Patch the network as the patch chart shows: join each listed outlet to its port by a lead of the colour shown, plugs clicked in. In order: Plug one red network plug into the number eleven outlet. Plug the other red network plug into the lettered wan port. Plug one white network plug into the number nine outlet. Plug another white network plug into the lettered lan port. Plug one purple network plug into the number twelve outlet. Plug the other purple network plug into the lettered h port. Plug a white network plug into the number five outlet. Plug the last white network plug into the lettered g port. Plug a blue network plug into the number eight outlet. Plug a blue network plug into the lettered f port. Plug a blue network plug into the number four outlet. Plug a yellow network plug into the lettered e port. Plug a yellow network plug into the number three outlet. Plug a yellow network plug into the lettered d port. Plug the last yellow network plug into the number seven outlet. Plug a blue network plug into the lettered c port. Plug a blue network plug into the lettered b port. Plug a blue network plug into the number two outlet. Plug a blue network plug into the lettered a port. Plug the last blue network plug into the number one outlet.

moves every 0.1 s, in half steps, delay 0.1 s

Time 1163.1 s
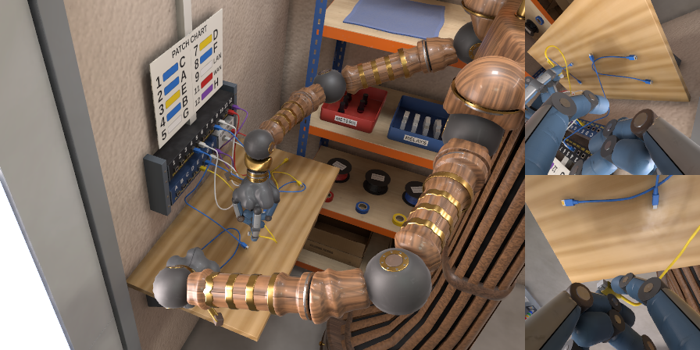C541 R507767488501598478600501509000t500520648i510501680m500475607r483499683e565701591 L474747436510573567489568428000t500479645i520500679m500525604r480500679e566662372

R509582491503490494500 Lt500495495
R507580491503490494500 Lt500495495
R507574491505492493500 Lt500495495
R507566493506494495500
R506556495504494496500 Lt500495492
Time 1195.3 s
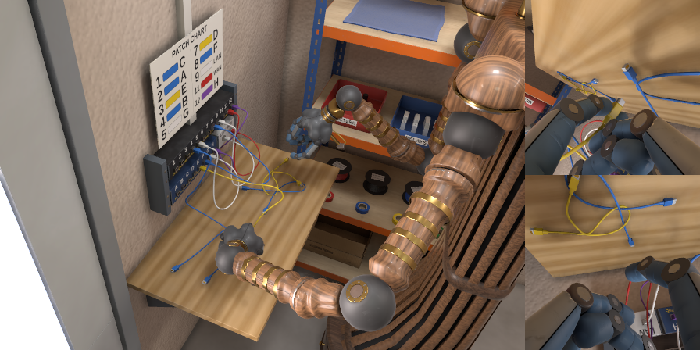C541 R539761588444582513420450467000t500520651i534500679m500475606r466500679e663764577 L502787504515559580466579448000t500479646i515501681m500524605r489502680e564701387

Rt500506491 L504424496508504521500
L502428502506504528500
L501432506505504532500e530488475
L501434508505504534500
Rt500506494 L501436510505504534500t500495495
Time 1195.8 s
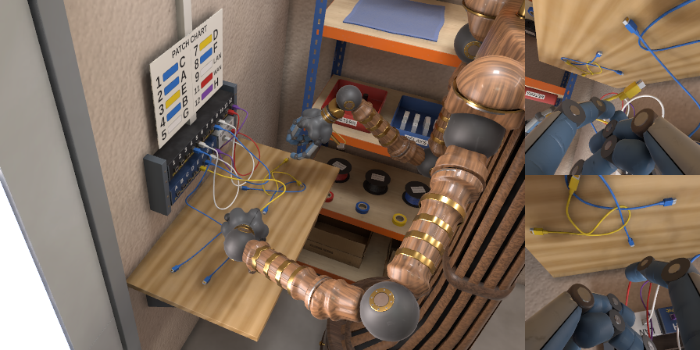C541 R539761588444582513420450467000t500520648i534500679m500476606r466500679e663764577 L502767503505556582446571455000t500479647i509500678m500525604r494502678e571694378

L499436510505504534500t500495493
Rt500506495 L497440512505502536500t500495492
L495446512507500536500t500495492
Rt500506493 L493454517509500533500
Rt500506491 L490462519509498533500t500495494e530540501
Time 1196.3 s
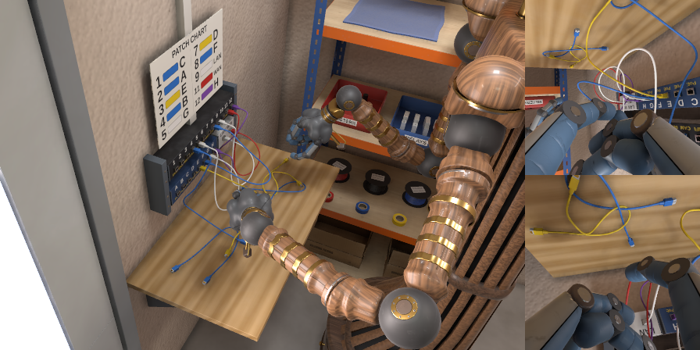C541 R539761588444582513420450467000t500520651i534500679m500476607r466500679e663764577 L500750505488552585424551459000t500479645i508500678m500525604r494502678e579691373

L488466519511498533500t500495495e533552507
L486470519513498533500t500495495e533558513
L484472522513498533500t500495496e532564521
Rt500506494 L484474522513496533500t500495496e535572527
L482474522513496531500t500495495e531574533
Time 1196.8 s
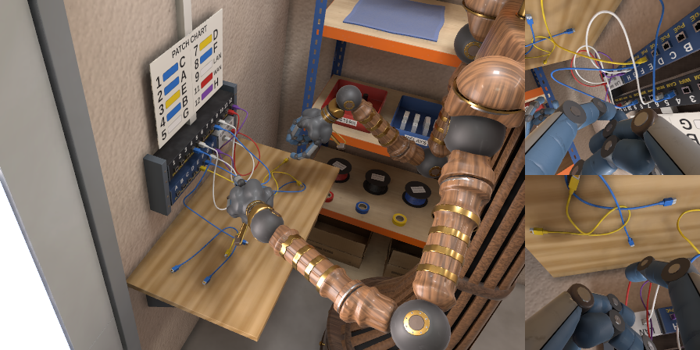C541 R539761588444582513420450467000t500520649i534500679m500476606r466500679e663764577 L495741511473537589412528462000t500479647i508500678m500525604r494502678e587703375

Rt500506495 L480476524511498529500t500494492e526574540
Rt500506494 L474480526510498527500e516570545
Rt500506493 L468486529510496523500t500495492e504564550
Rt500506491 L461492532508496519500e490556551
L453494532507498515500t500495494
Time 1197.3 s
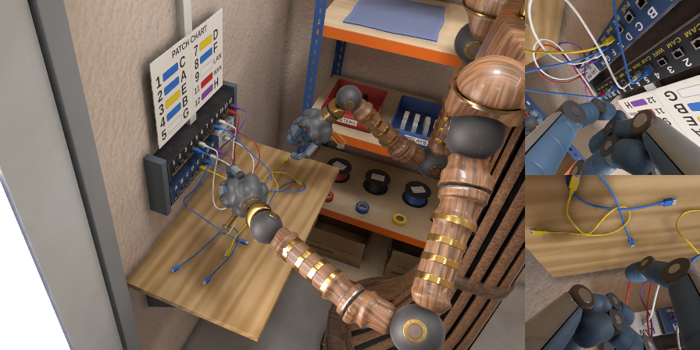C541 R539761588444582513420450467000t500520651i534500679m500476607r466500679e663764577 L488735517464520591408509462000t500479646i508500678m500524605r494502678e592722386

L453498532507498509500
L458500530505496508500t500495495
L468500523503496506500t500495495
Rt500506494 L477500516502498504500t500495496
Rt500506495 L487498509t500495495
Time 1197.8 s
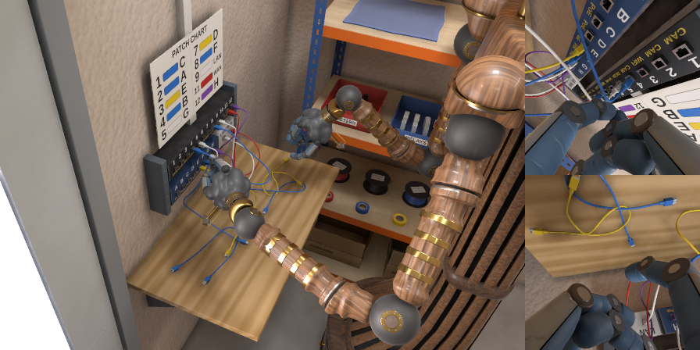C541 R539761588444582513420450467000t500520649i534500679m500475606r466500679e663765577 L474734525461511591408501460000t500479648i508500678m500525604r494502678e585731398

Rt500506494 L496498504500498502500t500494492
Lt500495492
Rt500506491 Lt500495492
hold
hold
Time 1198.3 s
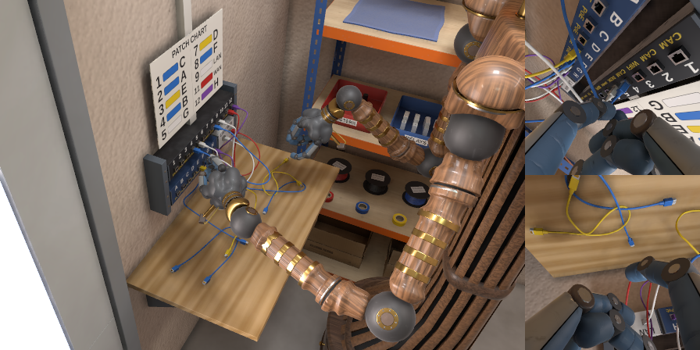C541 R539761588444582513420450467000t500520649i534500679m500476607r466500679e663765577 L472734526460509591408500460000t500479646i508500678m500524604r494502678e584732400

L511498493t500495494
Rt500506494 L520498480t500495495
L529498467500500498500t500495495
Rt500506495 L534500457499502494500t500495496
L535504447497502486500t500495495
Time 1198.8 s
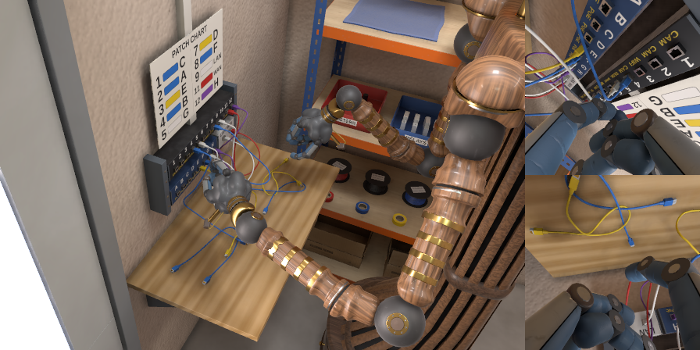C541 R539761588444582512420450467000t500520650i534500679m500475606r466500679e663765577 L476734521460510591409501459000t500479648i508500678m500525605r494502678e588732397

Rt500506493 L531508441494502480500t500494492e524466454
Rt500506491 L523512442492502475500t500495492
L513516445491504469500t500495491
L507516445491504467500t500495493
L507516447491502465500
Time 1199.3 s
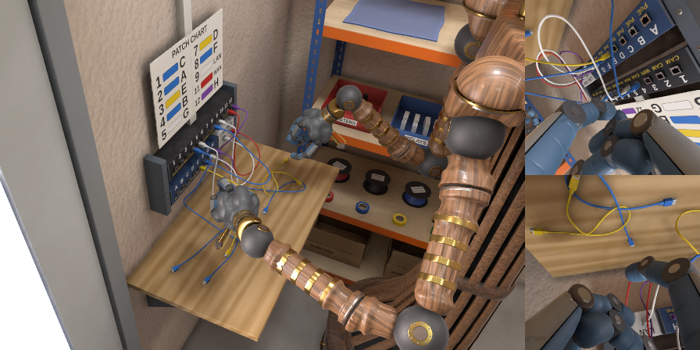C541 R539761588444582513420450467000t500520649i534500679m500476606r466500679e663765577 L482738505465524591410520460000t500479646i508500678m500524604r494502678e594721384

Rt500506494 L507516447491502465500t500495495
L507516447491504465500t500495495
Rt500506495 L507518447491504465500t500495495
Rt500506494 L506520449491502465500t500495495
Rt500506493 L504524453491502465500
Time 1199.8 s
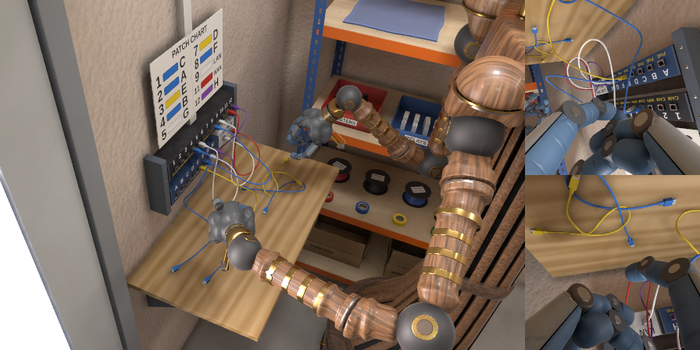C541 R539761588444582513420450467000t500520651i534500679m500476607r466500679e663765577 L484745489478541588421546459000t500479648i508500678m500525605r494502678e589704374

Rt500506491 L504530457491504465500t500495492
L503536462489504465500e460470504
L501542464489502465500t500495492e459476510
L501546468491502465500
L501548468491502465500t500495494
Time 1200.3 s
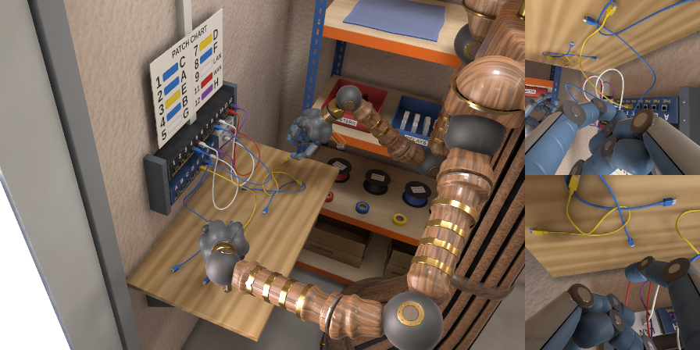C541 R539761588444582513420450467000t500520649i534500679m500476606r466500679e663764577 L485755477496553585440567456000t500479646i508500678m500525604r494502678e580694373

Rt500506494 L501550470489502465500t500495495
Rt500506495 L499550470489502465500t500495495
Rt500506494 L501550470491504465500t500495495
L502548472491504467500t500495495
Rt500506491 L500542474491502471500
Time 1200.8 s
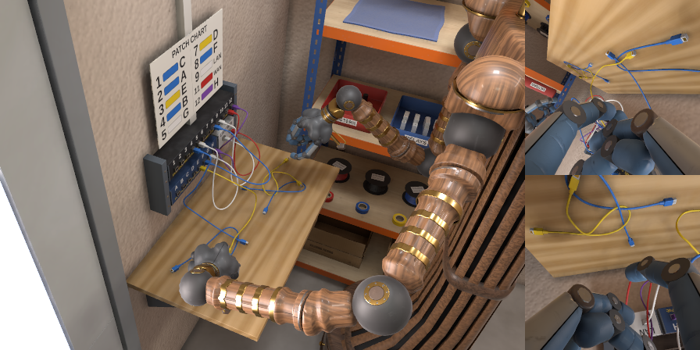C541 R539761588444582513420450467000t500520650i534500679m500476607r466500679e663764577 L485770468518557580465580451000t500479648i508500678m500525605r494502678e566691380

L500536478492502475500t500495492
L503526486492502483500
L503516492495500488500t500495492
Rt500506494
Lt500495494
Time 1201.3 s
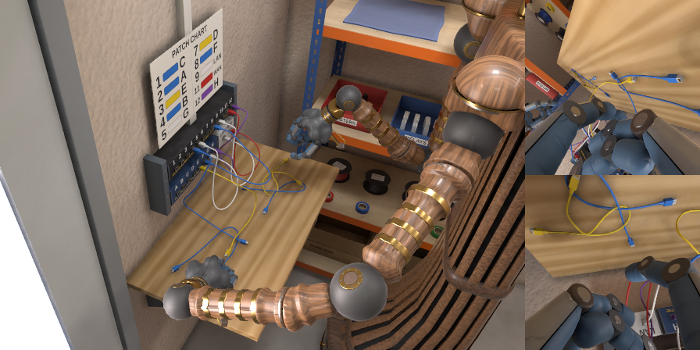C541 R539761588444582513420450467000t500520649i534500679m500476606r466500679e663764577 L485778463529557577480582447000t500479645i508500678m500525604r494502678e557692388

Rt500506495 Lt500495495
Lt500495495
Rt500506493 Lt500495495i508500501r492498501
Rt500506491 Lt500495495
hold
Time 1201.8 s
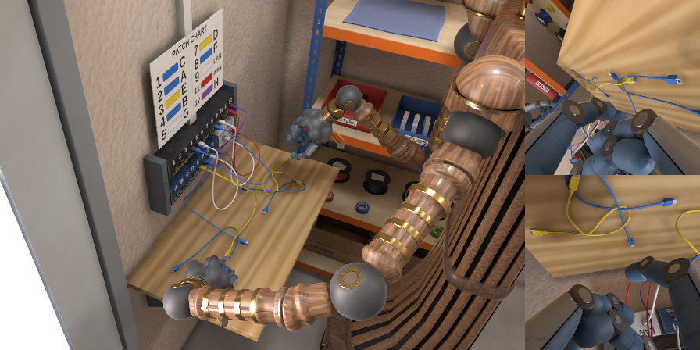C541 R539761588444582513420450467000t500520650i534500679m500476607r466500679e663764577 L485778463529557577480582447000t500479647i509500678m500525604r493502678e557692388

Lt500495492i507500501r492499501
Lr493499500
Rt500506494 Lt500495492
hold
Rt500506495 Lt500495494
